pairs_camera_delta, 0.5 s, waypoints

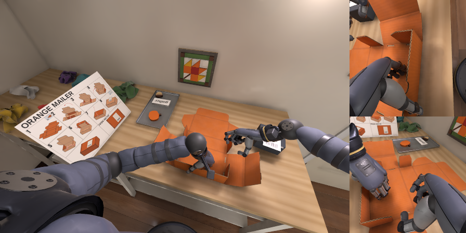R 251 143 619, -39 82 42, -55 -58 60, 30, tips 16 15 107, 16 78 108, 6 44 74, -10 40 66, -22 40 59. L 107 237 640, -32 70 64, -89 1 -45, 85, tips 16 5 125, 19 -97 127, 4 -93 125, -12 -92 122, -27 -91 108. Base. Camera 663, 0 -68 -73

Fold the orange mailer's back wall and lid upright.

R: position x=+4 y=-27 z=+17 rotation rx=-12.3 ry=+8.8 rz=+16.3 grip=+1 thumb thumb_x=+0 thumb_y=+0 thumb_z=+0 index index_x=+0 index_y=+0 index_z=+0 middle middle_x=+0 middle_y=+0 middle_z=-1 ring ring_x=+0 ring_y=+0 ring_z=+0 little little_x=+1 little_y=-1 little_z=+1 | L: position x=-5 y=+8 z=+9 rotation rx=-1.0 ry=-2.0 rz=+2.1 grip=+3 thumb thumb_x=-1 thumb_y=+1 thumb_z=+0 index index_x=+1 index_y=-2 index_z=-1 middle middle_x=+0 middle_y=+0 middle_z=+0 ring ring_x=+0 ring_y=+0 ring_z=+0 little little_x=+0 little_y=-2 little_z=-1 | base forward=+0 left=+0 turn_left=+0.0
